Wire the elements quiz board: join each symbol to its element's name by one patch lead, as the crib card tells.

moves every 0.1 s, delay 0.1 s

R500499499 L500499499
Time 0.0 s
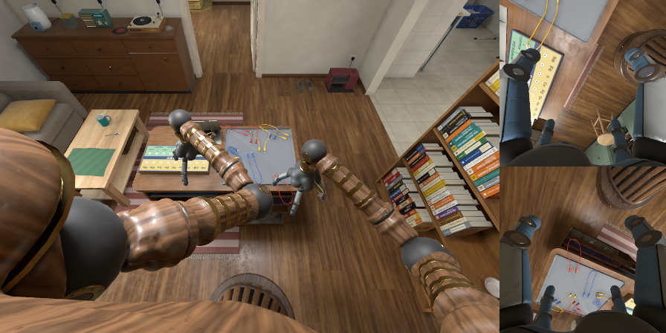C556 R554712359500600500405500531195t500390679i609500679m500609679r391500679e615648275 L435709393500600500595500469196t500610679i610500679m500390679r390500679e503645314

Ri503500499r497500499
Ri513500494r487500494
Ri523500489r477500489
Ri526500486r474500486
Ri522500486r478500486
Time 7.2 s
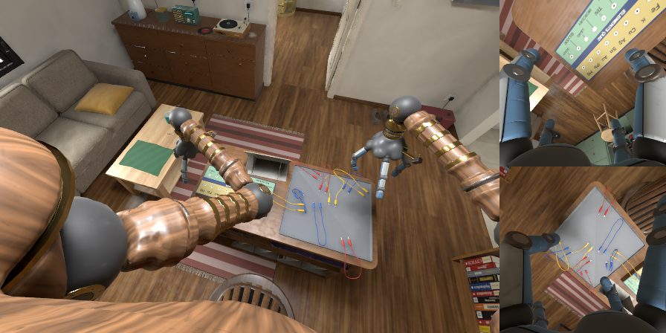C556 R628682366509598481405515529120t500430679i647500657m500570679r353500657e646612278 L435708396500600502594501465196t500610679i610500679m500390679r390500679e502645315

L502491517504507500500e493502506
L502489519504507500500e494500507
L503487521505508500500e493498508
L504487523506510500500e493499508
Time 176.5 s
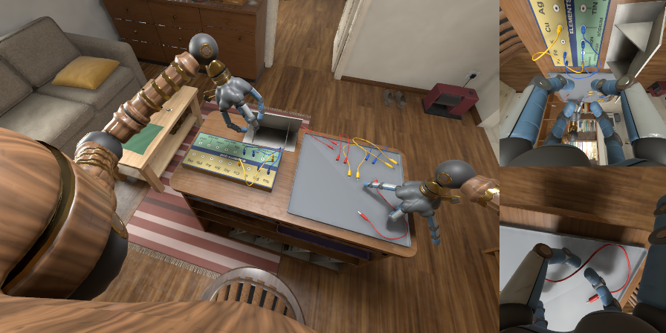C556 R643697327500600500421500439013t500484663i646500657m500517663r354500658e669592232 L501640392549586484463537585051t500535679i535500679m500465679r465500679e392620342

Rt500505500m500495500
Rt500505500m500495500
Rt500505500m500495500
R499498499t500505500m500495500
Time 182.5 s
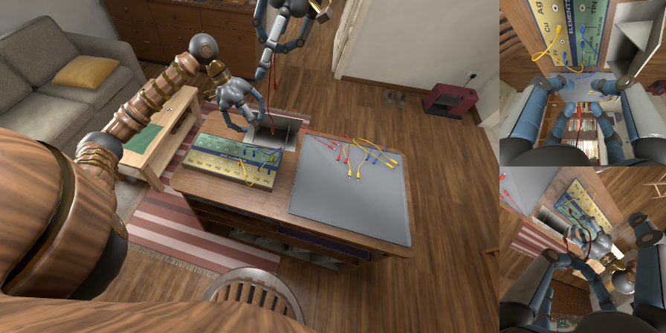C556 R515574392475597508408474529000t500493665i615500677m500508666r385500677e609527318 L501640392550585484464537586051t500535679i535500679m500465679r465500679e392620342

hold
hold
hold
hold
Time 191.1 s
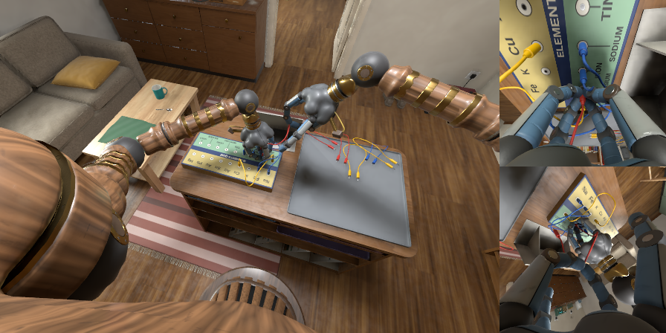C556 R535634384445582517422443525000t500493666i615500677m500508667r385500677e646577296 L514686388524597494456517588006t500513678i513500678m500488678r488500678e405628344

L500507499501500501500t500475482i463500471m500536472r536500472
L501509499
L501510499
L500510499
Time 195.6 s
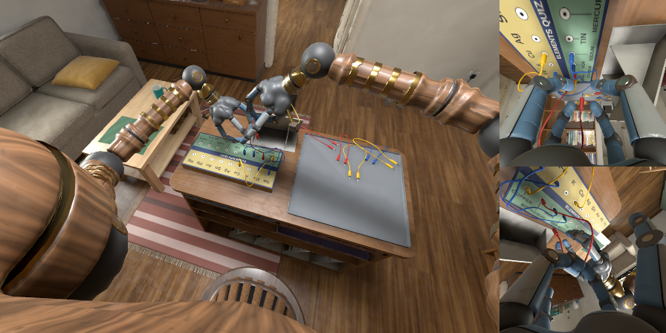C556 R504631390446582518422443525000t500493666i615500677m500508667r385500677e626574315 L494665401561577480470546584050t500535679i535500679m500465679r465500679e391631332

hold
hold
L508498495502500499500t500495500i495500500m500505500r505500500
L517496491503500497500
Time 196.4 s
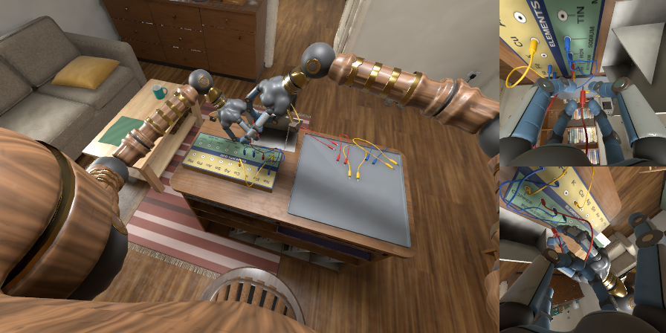C556 R504631390446582518422443525000t500493666i615500677m500508667r385500677e626574315 L505663397565574485472542587035t500527679i528500679m500472679r472500679e394636330

L506498497t500495500i494500500m500505500r505500500
Lt500495500i494500500m500505500r505500500
Lt500495500i494500500m500506500r506500500
L501499498t500494500i494500500m500506500r506500500
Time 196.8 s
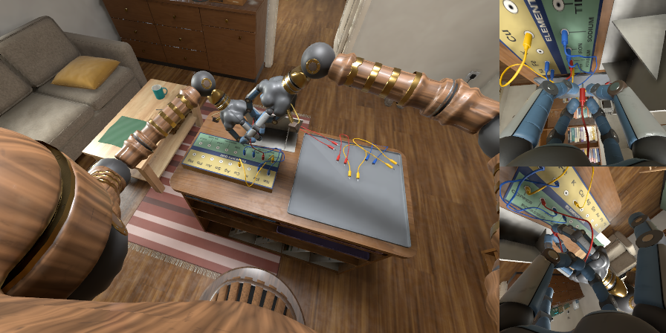C556 R504631390446582518422443525000t500493666i615500677m500508667r385500677e626574315 L506663397566574485473542587023t500521679i522500679m500478679r478500679e395636330

Lt500494500i494500500m500506500r506500500
Lt500494500i494500500m500506500r506500500
Lt500494499i494500499m500506499r506500499
Lt500494499i493500499m500507499r506500499
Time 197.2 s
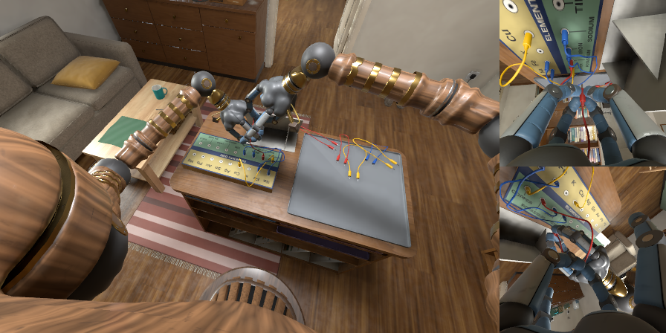C556 R504631390446582518422443525000t500493666i615500677m500508667r385500677e626574315 L507663397566574485473542587011t500514680i516500680m500484680r484500680e395636330

Lt500498499i497500499m500503499r503500499
Lt500492495i487501492m499513492r512500493
Lt500484490i477501484m499524484r523500485
Lt500479486i471500479m500530479r529499480
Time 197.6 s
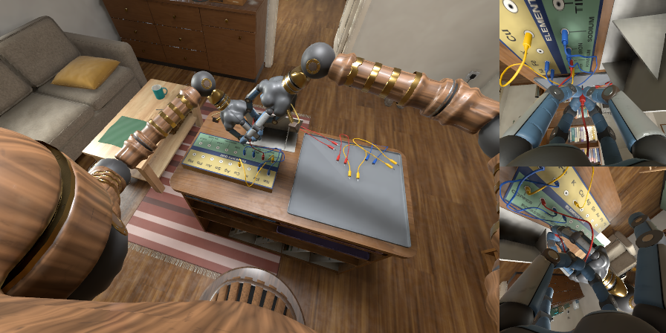C556 R504631390446582518422443525000t500493666i615500677m500508667r385500677e626574315 L507663397566574485473542587007t500513679i513500679m500486679r487501679e395636330

Lt500480487m500528481r527499481
Li473500481
hold
hold
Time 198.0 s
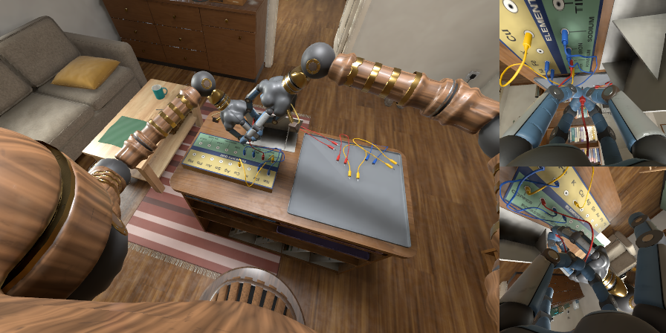C556 R504631390446582518422443525000t500493666i615500677m500508667r385500677e626574315 L507663397566574485473542587006t500512678i513500678m501487678r487501678e395636330

R501500493 L499499496501499501500
R501502487e503500498 L498499492501499503500
R501504479e507499495 L497499486501500505500e494495502
R502506473500500499500 L495499483501500507500
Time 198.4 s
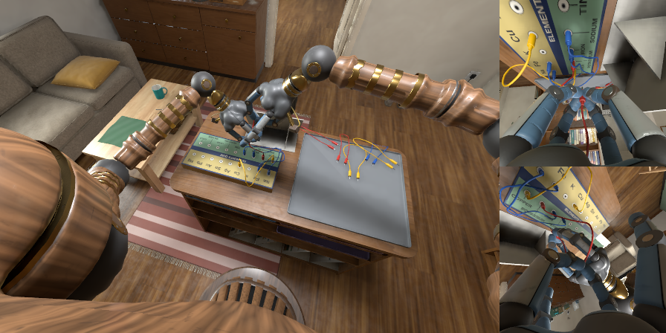C556 R504632385446582518422443525000t500493666i615500677m500508667r385500677e628572313 L506663393563577487470539587006t500512678i513500678m501487678r487501678e393635329

R502508469 L494499481501500508500
R502511468499499499500 L495501480501500508500
R502514469499499499500e508504493 L495503481501500508500
R503516471499500499500 L494504481501500509500
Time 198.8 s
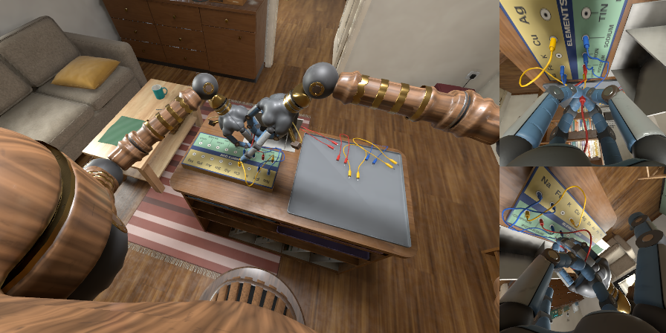C556 R505637371447583517421444525000t500493666i615500677m500508667r385500677e633574309 L502664386553584489465534588006t500512678i513500678m501487678r487501678e389634328

R502519472499500499500 L495506482501500509500
R502522473499499498500 L496508483501500508500
R504526475 L496511485501500508500
R504528477499500499500e505513493 L496514487501500508500
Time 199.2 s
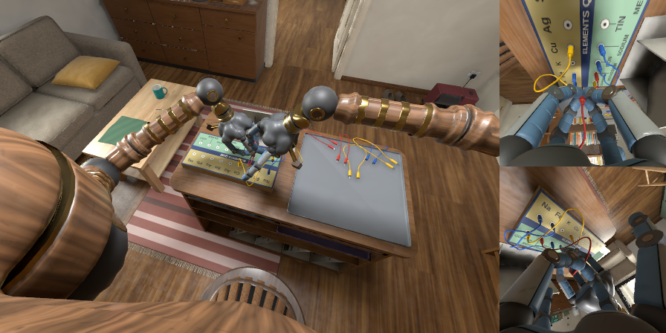C556 R506647360449584516419446525000t500493666i615500677m500508667r385500677e636578306 L500668379542590490461527588006t500512678i513500678m501487678r487501678e388633328

R505530481499500499500e503514494 L498516489501500508500
R505531485499500498500e502516495 L499517492501500509500
R505532488e501518495 L500517495501500509500
R505531491e499516496 L501517496501500508500
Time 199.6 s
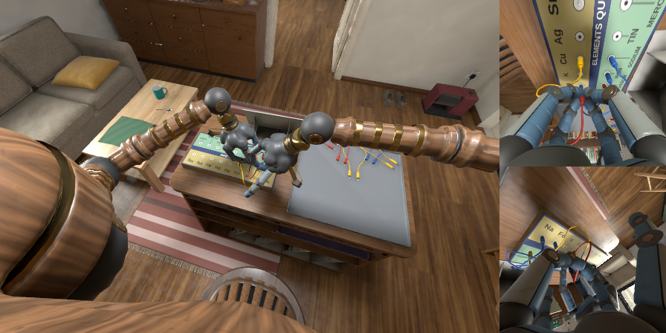C556 R508662354451586516419448526000t500493666i615500677m500508667r385500677e638585303 L498676376530595492458521588006t500512678i513500678m501487678r487501678e389632330

R504528494500499499500 L501516498501499507500
R504523496 L501514498501499506500
R503516497500500499500 L501509498501500504500
R502509498 L500505499501500503500
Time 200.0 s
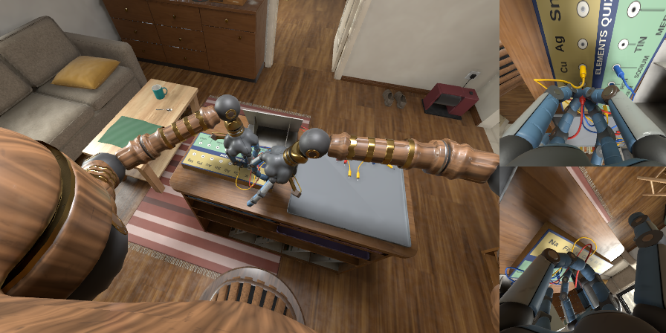C556 R509672352451586515418449525000t500493666i615500677m500508667r385500677e637591302 L498683375522597493455516588006t500512678i513500678m501487678r488501678e392632332

R501504498 L500502499
hold
hold
R500499499
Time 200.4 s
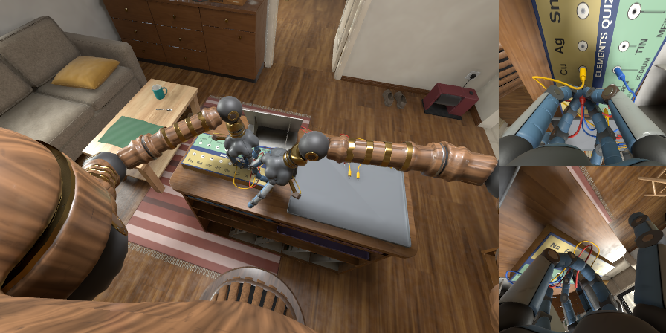C556 R509674352452586515418449526000t500493666i615500677m500508667r385500677e637592301 L498683375521598494455515588006t500512678i513500678m501487678r488501678e392632333

hold
hold
Rt500508493m500489491r499500500 L501499499500501500500
Rt500494503i508500496m500504501r492500496 L502499499499501500500
Rt500463513i520500489m500536511r483500491 L502501499
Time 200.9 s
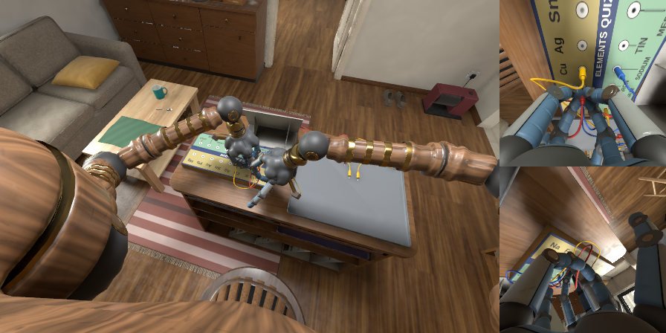C556 R509674352452586515418449526000t500492666i617500677m500508667r383500676e637592302 L499683375521598493456516588006t500512678i513500678m501487678r488501678e393631333

Rt500444513i520500488m500556512r477500486 L501502499
Rt500449509i516500489m500550510 L500502499
Ri514500489m500534503r486500490 L500503499
R501499498t500488500i510500493r491500493 L500503498
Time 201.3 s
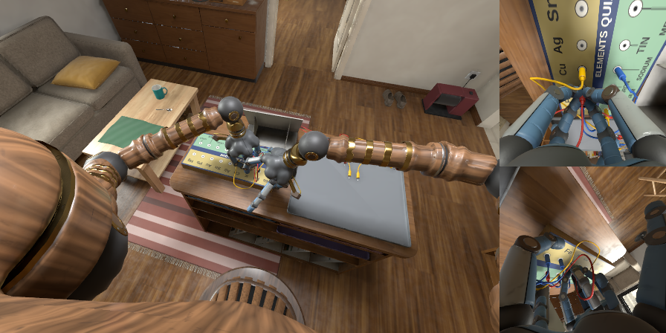C556 R509674352452586515418449526108t500434680i639500663m500562679r360500662e637592302 L499685375521598492456516588006t500512678i513500678m501487678r488501678e393632333

Rt500498499 L500503498
R502498499t500498499i503500498
R502497499r499500499
R502495498 L501501499
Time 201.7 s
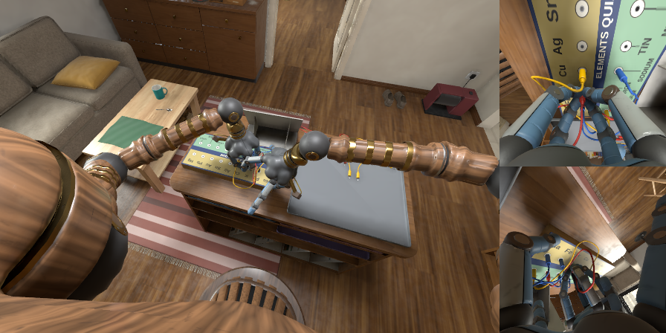C556 R510673352452586515418449526118t500431679i646500657m500569679r354500658e638591301 L499685375521598493456516588006t500512678i513500678m501487678r488501678e393632333

R502492498
R502487499
R501485499
R501486499e501489502
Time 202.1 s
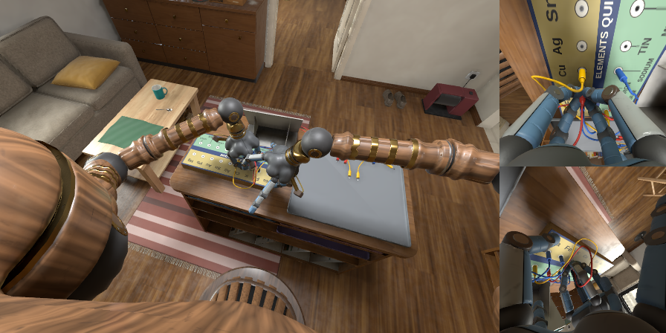C556 R511668352452586515418449526119t500430679i646500658m500569679r354500658e639589301 L499685376521598492456516588006t500512678i513500678m501487678r488501678e393632333

R501490498
R500495498
R500498499
hold
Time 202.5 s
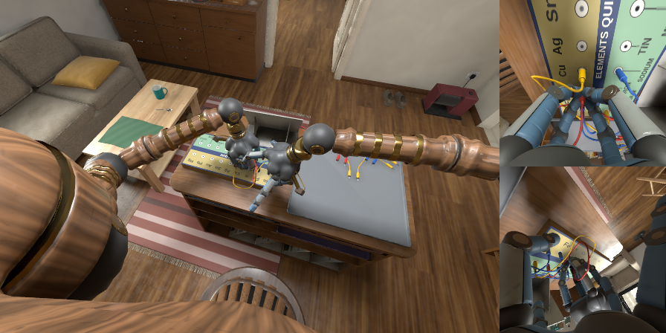C556 R511666352452586515418449526119t500430679i646500658m500569679r354500658e639586302 L499686376521598492456516588006t500512678i513500678m501487678r488501678e393632333

hold
R500494498 L500504498500500499500t500478485i468500476m499532476r531499477
R500486498 L500507498501500498500t500475482i464500472m499536472r535499473
R501475499 L501508499t500474482i463500471m499537471r536499472
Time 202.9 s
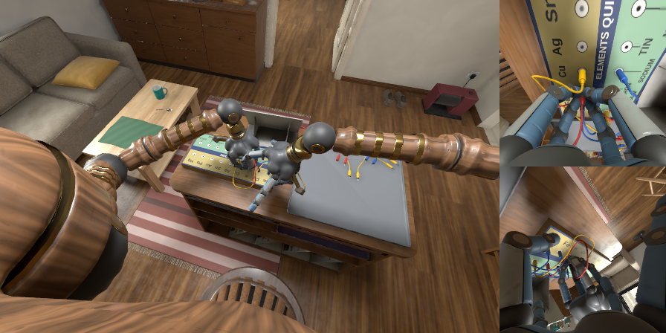C556 R511663351452586515418449526119t500430679i646500658m500569679r354500658e639585301 L498687375522597493456516588005t500512678i513499678m500487678r488501678e392633331

R501466499 L501510499500500499500
R502458499e503473502
R506454500e504470500
R515454501e512472491 L501502498
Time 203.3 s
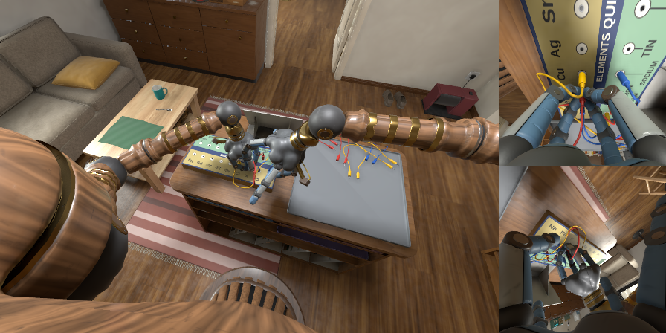C556 R512645352452586515418450526119t500430679i646500658m500569679r354500658e642574302 L499688376523597493456517588005t500511678i513499678m500487678r488500678e392634331

R526459502e517476483 L501500498
R538473505500496497500
R546487508500492495500
R550497510500489493500 L501500499
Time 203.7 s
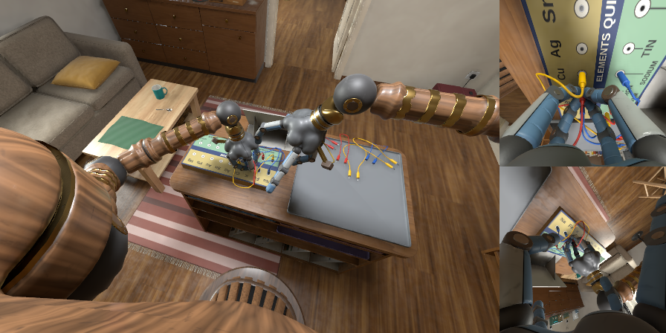C556 R527633354455588513414453520119t500430679i646500658m500569679r354500658e649565293 L498688376523597493456517588005t500511678i513499678m500487678r488501678e392634330

R550503512500488492500e509494487
R549507513500487491500e506495492
R549510514500487491500e503496495
R548512514500487491500e502496497
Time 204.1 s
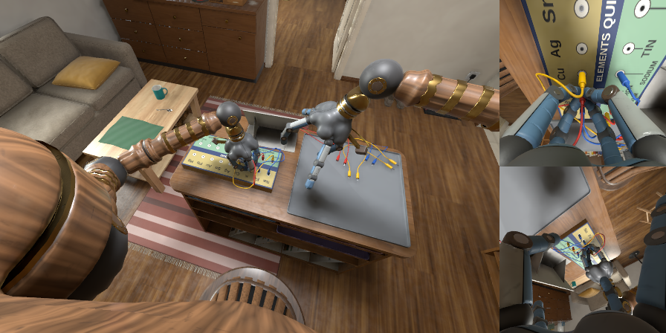C556 R549636360464593505407464502119t500430679i646500658m500569679r354500658e653563288 L498689376523597493456517588005t500511678i513499678m501487678r488501678e392634330

R548513514500488491500e500497499 Le501499504
R548513515500488490500e500497500
R547513515500488490500e498497503
R546514515500487490500e498498503
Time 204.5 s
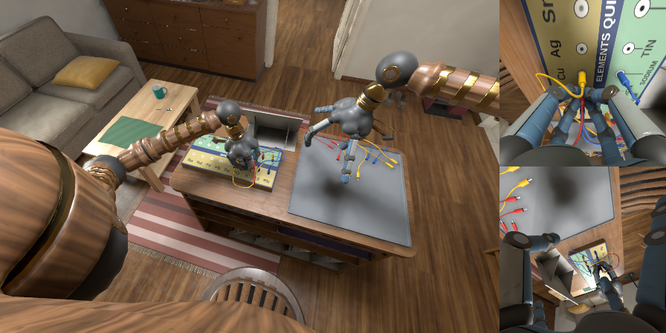C556 R571641367476597499404476484119t500430679i646500658m500569679r354500658e654561287 L498687375523597493456517588005t500511678i513499678m501487678r488501678e392633331

R546515515501487490500e496498506
R546516515501488490500e496500506
R546515516501488490500e495498507
R546516516501487491500e495500507
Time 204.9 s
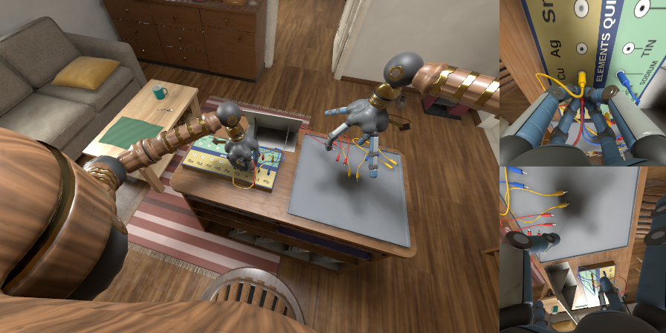C556 R591649374490599496407489465119t500430679i646500658m500569679r354500658e653561288 L498688375523597493456517588005t500511678i513499678m501487678r488501678e392633331

R546515516501487491500e494502509
R546516516501488490500e494504509
R545517516501488490500e493504510
R544517516501487490500e493503509
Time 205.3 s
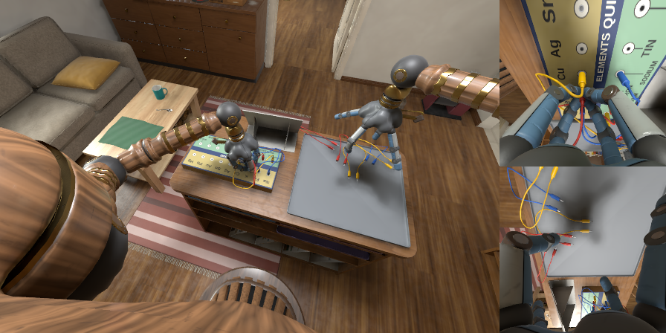C556 R612656381503600496415500447119t500430679i646500658m500569679r354500658e651562291 L498689375522597493456517588005t500511678i513499678m501487678r488501678e392634330

R543516515502487490500e493503510
R539513514502488490500
R533511512501489491500
R523509508501491493500
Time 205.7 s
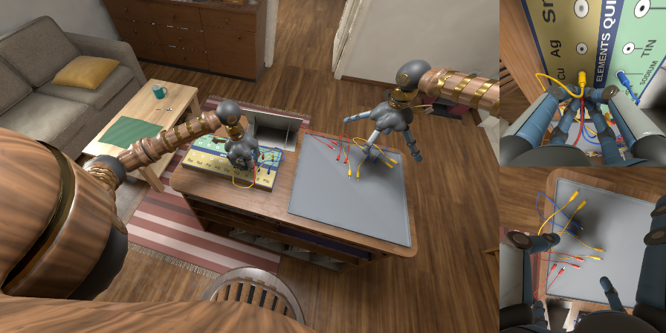C556 R630661388516599498428511432119t500430679i646500658m500569679r354500658e649562293 L498688375522597493456517588005t500511678i513499678m501487678r488501678e391633331

R514505505501494495500
R506502502
hold
R500500499501500499500
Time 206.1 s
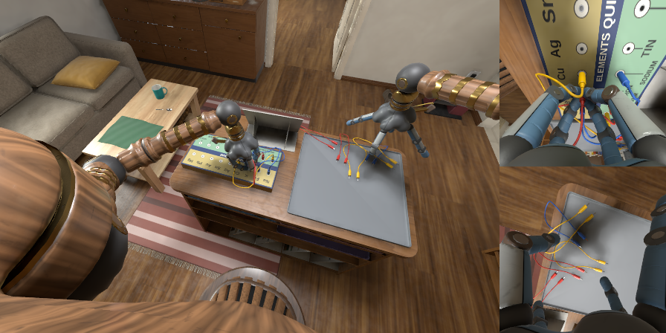C556 R634663390520598500432514428119t500430679i646500658m500569679r354500658e648562294 L498688375522597493456517588005t500511678i513499678m501487678r488501678e391633331

hold
Rt500503500m500497500 Lt500475482
R502499503t500508500m500492500 Lt500486488i476501481m499524481r523499482
R504500509501500501500t500512500m500488500 L501498498t500507498i501501495m499499495r498499495
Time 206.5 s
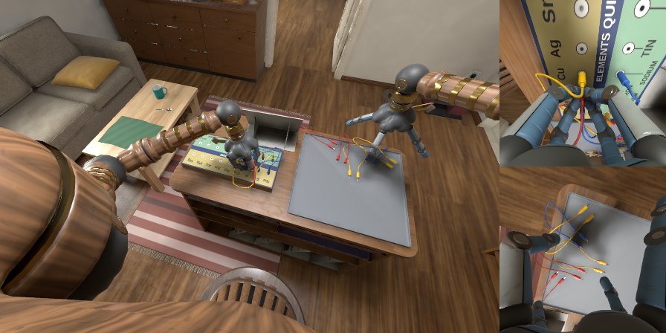C556 R634663391521598500432515428113t500433679i646500658m500566679r354500658e648563294 L498688375523597493456517588005t500512678i513500678m501487678r488501678e391633331

R507500516503500501500t500512500m500488500 L501492499t500516501i520500501m499481501r480499501
R509500522504501501500t500512500m500488500e490506512 L501482499t500523502i523499502m499477502r476499502
R510500525504501501500t500512500m500488500 L500469499i523499503m500477504r476499504
R511501526504500501500t500512496m500488496 L499461499t500509500i510500501m500490501r487500502
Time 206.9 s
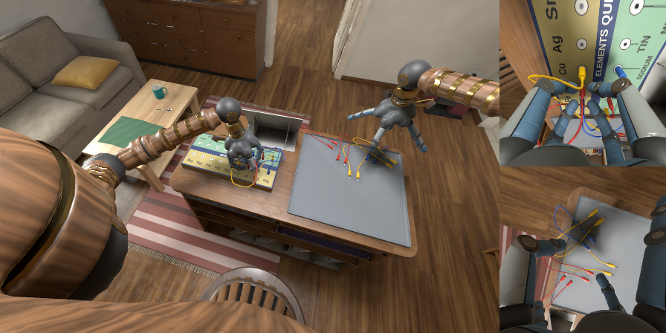C556 R638663400519598504431517429083t500449679i646500658m500552679r354500658e645565298 L499680375523597493456517588047t500534679i533500678m500467678r467500678e391631333

R511504526504500501500t500512491m500488491 L499457499t500501500i502500500m500498500r497500501
R511506526504501501500t500511488m500489489 L500455499m500501500r502500500
R510510524504501501500t500512488m500489488 L498454500499500498500r503500500
R509513522505500500500t500511492m500488492e482515516 L497455500498501495500e496482510
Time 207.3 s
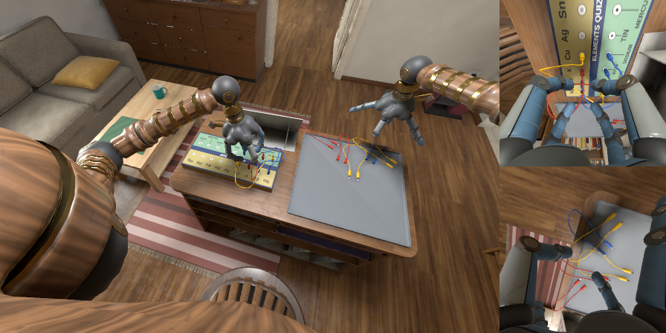C556 R643667412517598508430518431052t500465667i646500658m500537667r354500658e638572304 L498661375524597493456517588051t500535679i536500678m500465679r464500679e390623338

R508519518505500500500m500489495 L493456501497501494500m500501500
R506522514505501500500t500504499m500490498 L487458503497500493500
R504526509505501501500t500502500m500489499 L476466507497500492500e482492492
R502525505504500501500t500502500m500495500 L466476510497500492500e469483486
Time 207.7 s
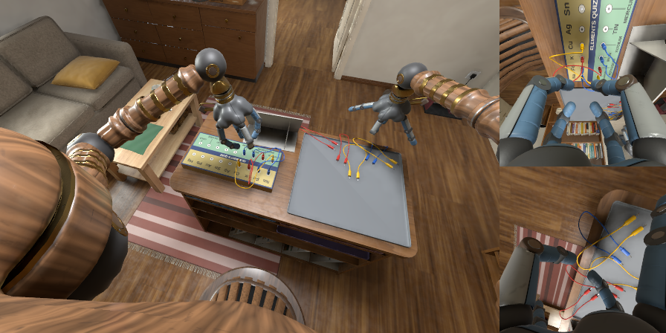C556 R646677419515598514429521432032t500472663i646500658m500524663r354500658e633579308 L492643377533594490459524588050t500535679i535500678m500465679r465500679e384618338

R501520501503500500500t500503500m500495500 L459487512497500492500e467487480
R499512499503500500500t500504500m500496500 L456496513497500492500e475501475
R499506499t500505500 L457500513497500493500e482509475
Rt500505500 L460502512497500494500e487508479
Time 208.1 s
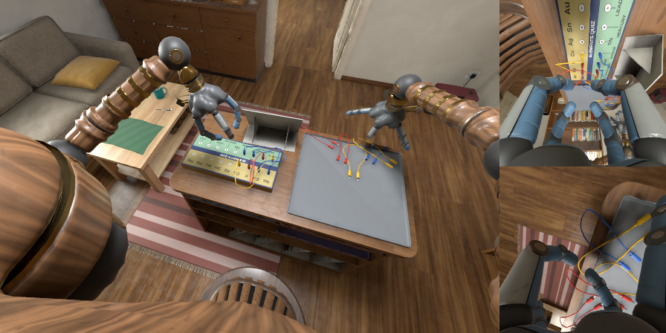C556 R646683420515597517429522433022t500477663i646500658m500518663r354500658e633584308 L474640383544588486462533587050t500535679i535500678m500465679r465500679e372617327

Rt500505500 L470502509498500495500e491505486
R501499498t500500499 L481501505499500497500
Rt500502498i499500501m500495497r502500502 L492500501
Rt500502500i500500499m501500500r500500499 L498499499
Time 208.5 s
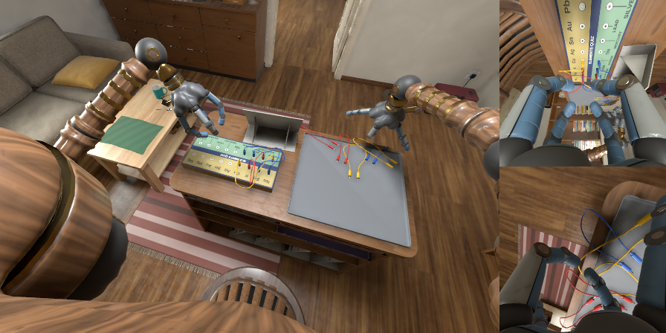C556 R646683420515597517429523433017t500480662i646500658m500517662r354500658e633583307 L465640386550585484464537586050t500535679i535500678m500465679r465500679e369618321

Rt500503499i499500500m500497498r501500501
Rt500505498i497500502m500494496r505500504 L501499499
R500500498t500501501i503500497m500502501r499500499
R499508498
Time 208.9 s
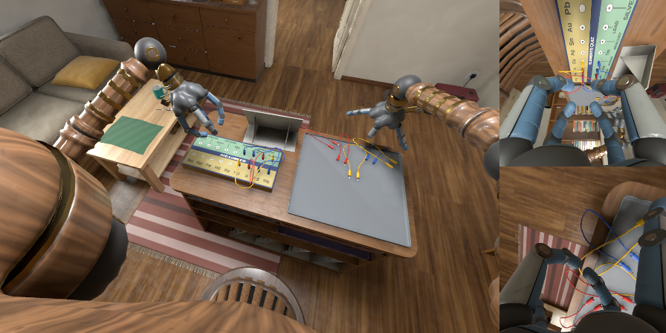C556 R646683420515597517429523433008t500485661i638500664m500512660r358500660e633584307 L465640386549586484464537586050t500535679i535500678m500465679r465500679e369618321

R499516498500500499500t500498502
R499522498499499499500
R499525498i503500497
R499526498500499499500
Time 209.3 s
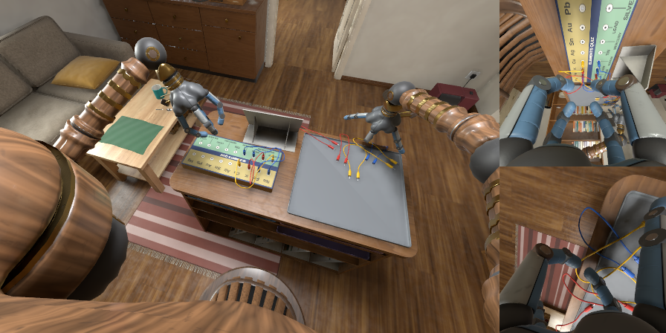C556 R646693420515597516430522432015t500483663i641500662m500517662r354500657e629590309 L465640386549586484464537586050t500535679i535500678m500465679r465500679e369618321

R499524498500499499500e481516509
R500518498i503500497e482512510
R501511498500500499500i503500497
R501509498i504500497m500502503
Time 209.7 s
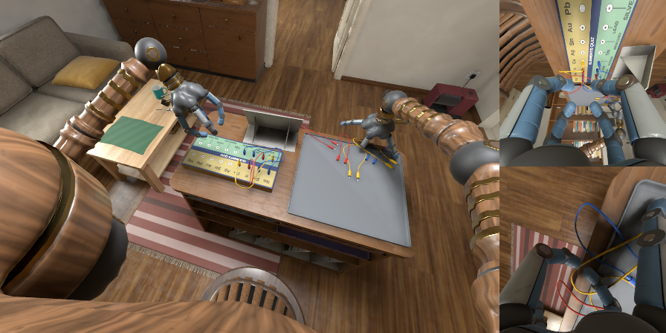C556 R646700421515598516431522431012t500483663i637500665m500514659r354500657e625594312 L465641386549586484464536586050t500535679i535500678m500465679r465500679e369618322

Rm500504504
R502508499m500505506
Ri505500496m500506506
Ri505500495m500507507
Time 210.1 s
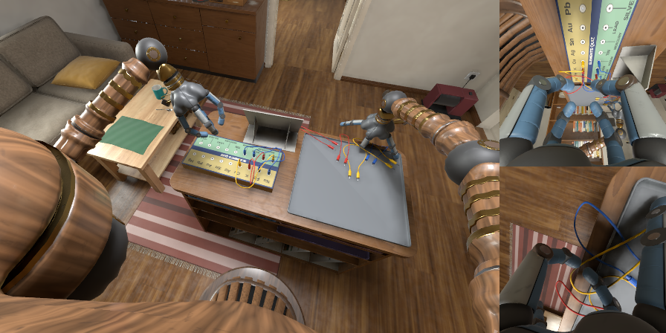C556 R646700421515598515431521431011t500483663i642500661m500513660r354500657e624594313 L465641386549586484464537586050t500535679i535500678m500465679r465500679e370618322

R502507499i504500496m499508507
R502501499i504500496m499508507
R502495499m499509508
R501495499
hold
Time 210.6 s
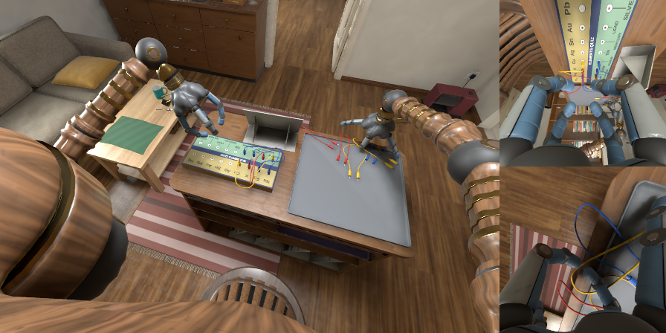C556 R646699420516598515431522431016t500483663i642500661m499518665r354500657e625593311 L465641386549586484464537586050t500535679i535500678m500465679r465500679e369618321

Rm500505502
Rm500504501
Rm501503500
R500499498m501501500
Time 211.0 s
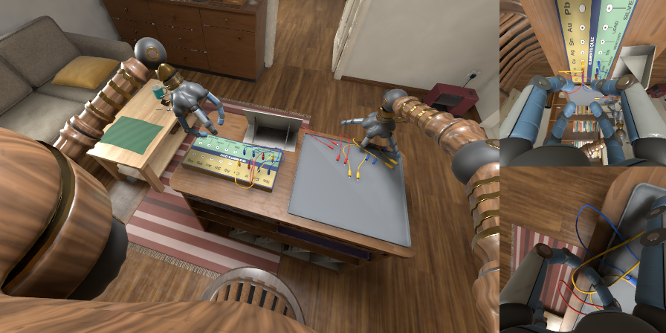C556 R646698420516597516431523431018t500483663i642500661m499521666r354500657e626593311 L465640386549586484464537586050t500535679i535500678m500465679r465500679e369618321

Rm501500500e497504502 Le501502504
Rm501500499e500506502 Le501504506
Rm500499499e501507501 L501498498e500506507
Rm500499499e501508501 Le500506508
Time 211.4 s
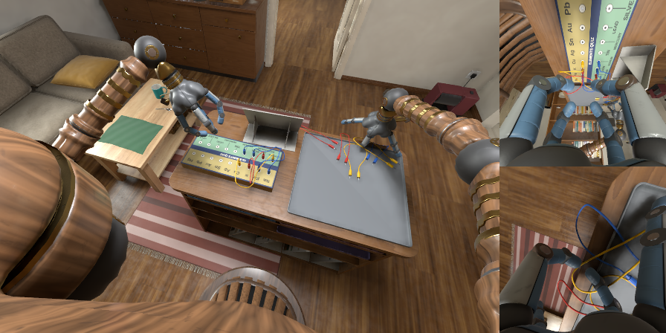C556 R646695420516597516431523431018t500483663i642500661m500520665r354500657e628591310 L465638386549586484464537586050t500535679i535500678m500465679r465500679e368617323

Rm500498499e502509501 L500498499e500507509
Re502511501 Le500508509
Rm500498499e501511501 Le501508509
Re501510501 Le501508509
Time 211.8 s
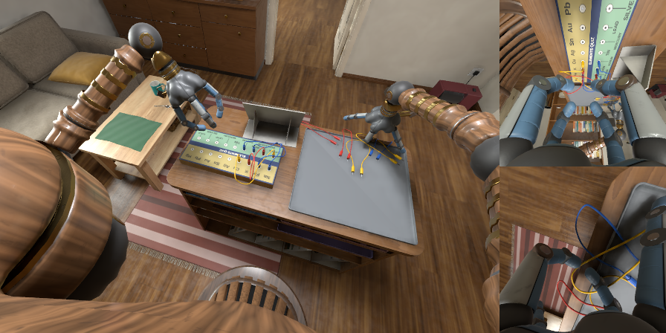C556 R645687420517597516431523431016t500483663i642500661m500519664r354500657e631585309 L464629386549586484464536586050t500535679i535500678m500465679r465500679e367612325

Rm500499499e500511501 Le501508509
Re499511502 Le501507508
Re498509503 Le501506507
Re497509503 L501500499e501505506
